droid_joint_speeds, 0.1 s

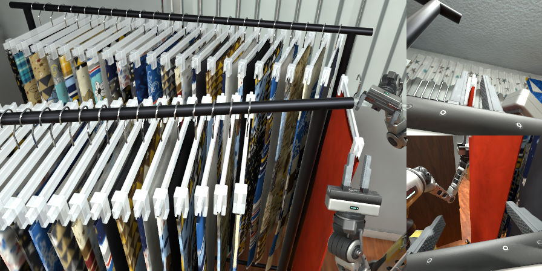R joints 27 38 18 132 -59 83 -32, 302 -151 1263, 10 98 -16, 97 -6 24, 110. L joints 20 36 33 120 -17 38 -49, 317 346 1444, 15 -48 86, -95 -30 0, 24. Torso joints 477. Camera 340 1058 2000, 37 -69 -62, -88 -47 0

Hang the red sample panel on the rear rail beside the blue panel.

[0.00, 0.00, 0.00, 0.00, 0.00, 0.00, 0.00, 0.00, 0.06, -0.05, -0.08, -0.01, -0.01, 0.00, -0.04, 0.88, 0.000]
